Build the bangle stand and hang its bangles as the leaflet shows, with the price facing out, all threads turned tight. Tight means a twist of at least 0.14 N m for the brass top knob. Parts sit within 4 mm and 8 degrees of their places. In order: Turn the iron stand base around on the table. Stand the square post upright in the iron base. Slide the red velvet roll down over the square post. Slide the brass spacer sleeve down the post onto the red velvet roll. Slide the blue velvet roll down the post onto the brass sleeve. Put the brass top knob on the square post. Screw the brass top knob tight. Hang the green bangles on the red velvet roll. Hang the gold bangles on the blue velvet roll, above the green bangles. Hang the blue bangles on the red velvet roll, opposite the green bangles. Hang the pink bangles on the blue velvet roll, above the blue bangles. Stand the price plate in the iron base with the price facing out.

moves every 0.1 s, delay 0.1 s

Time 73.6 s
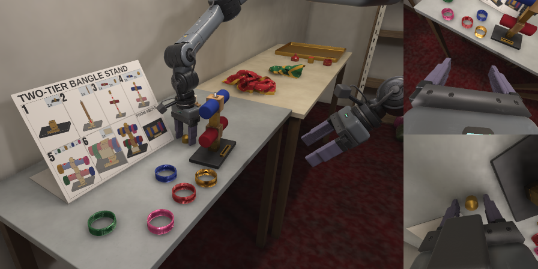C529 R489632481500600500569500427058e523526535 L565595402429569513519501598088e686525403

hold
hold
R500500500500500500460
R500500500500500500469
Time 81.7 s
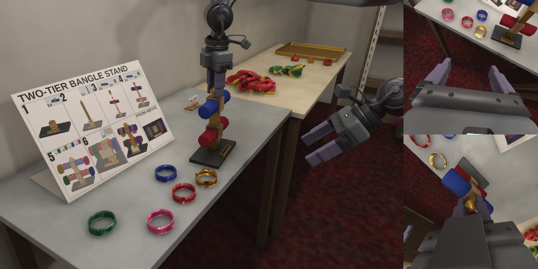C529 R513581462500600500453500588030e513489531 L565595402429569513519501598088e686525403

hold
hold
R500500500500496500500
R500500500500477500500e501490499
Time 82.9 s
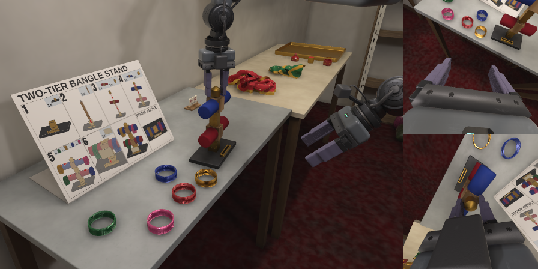C529 R513582461500600500411500455038e515476527 L565595402429569513519501598088e686525403

R500500500500448500500
R500500500500448500500
R500500500500448500500e503491498
R500500500500448500500e500497501
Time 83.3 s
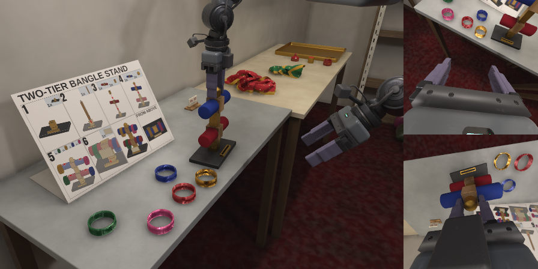C529 R513582461500600500471500404038e517471525 L565595402429569513519501598088e686525403

R499500500500449500500e499501501
R500500500500449500500e500500500
R500500500500448500500e501499499
R500500500500448500500e500501500
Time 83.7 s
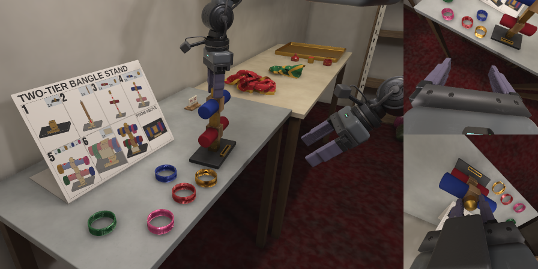C529 R513582462501600500549500413038e517471524 L565595402429569513519501598088e686525403

R500499500500448500500e499501501
R500500500500448500500e500499500
R500500500500448500500e500497501
R500500500500448500500e500501500
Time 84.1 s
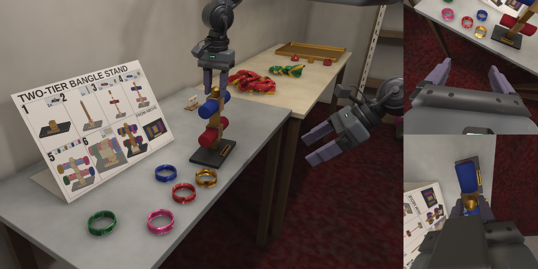C529 R513582462500600500597500474038e517471524 L565595402429569513519501598088e686525403

R500500500500448500500e499502501
R499500500500448500500e500500500
R499500500500448500500e501498499
R500500500500448500500e500500500
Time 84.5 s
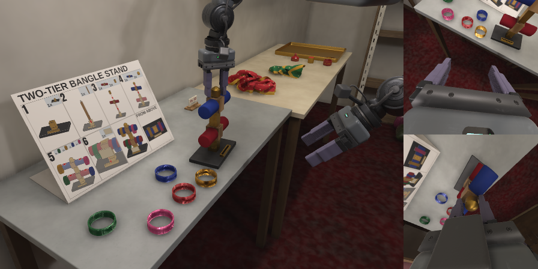C529 R513582462500600500585500552038e518471524 L565595402429569513519501598088e686525403

R501500500500451500500e500500500
R500500500500470500500
R500500500500490500500
R500500500
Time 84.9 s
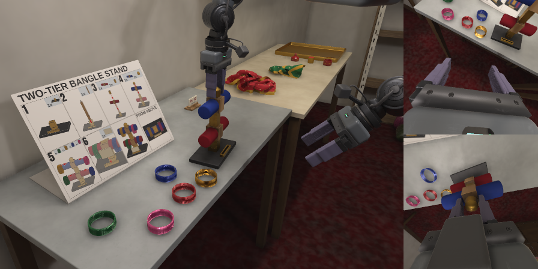C529 R513582462499600500552500585038e518470524 L565595402429569513519501598088e686525403

R500500500500500500462
hold
hold
hold
hold
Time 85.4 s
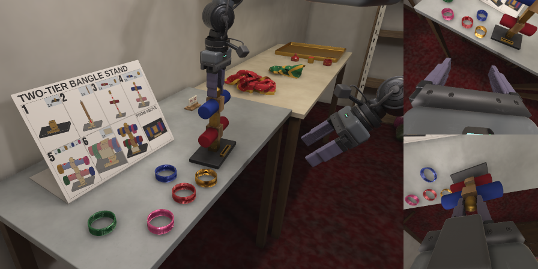C529 R513582462499600500552500585029e518470524 L565595402429569513519501598088e686525403

hold
R500500500500523500500
R500500500500545500500
R500500500500551500500
R500500499499552500500
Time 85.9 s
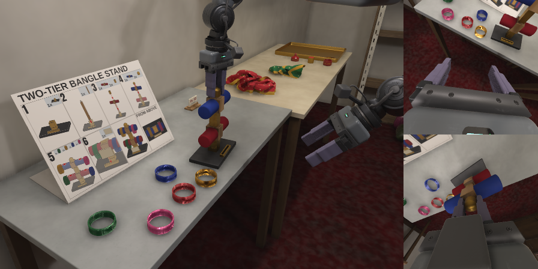C529 R513582462500600501584500555029e516475526 L565595402429569513519501598088e686525403

R500500499499552500500
R500500500500552500500
R500500500500552500500
R500500500500552500500
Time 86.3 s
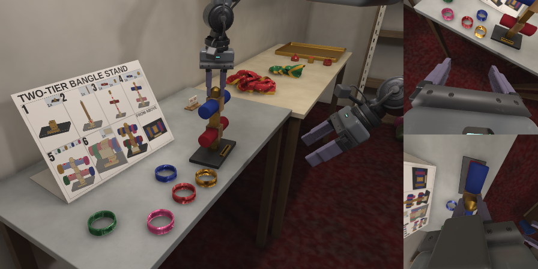C529 R513582462500600500597500478029e513482529 L565595402429569513519501598088e686525403

R500500499500552500500e497508502
R500500499499552500500e499503502 Le500500500
R500500500499552500500e498500502
R500501499500552500500e500500501
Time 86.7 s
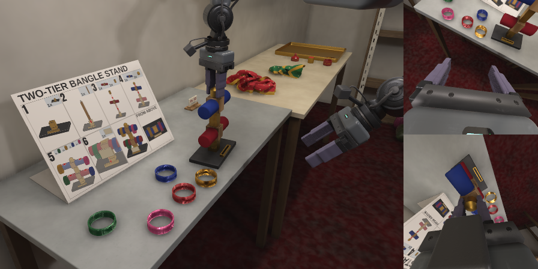C529 R513581462500600500551500414029e513484530 L565594402429569513519501598088e686525403

R500501499500552499500e500501500 Le500503501
R501500500499552500500e498503502
R500500500499552500500e498500502
R500501500500552500500e500501500
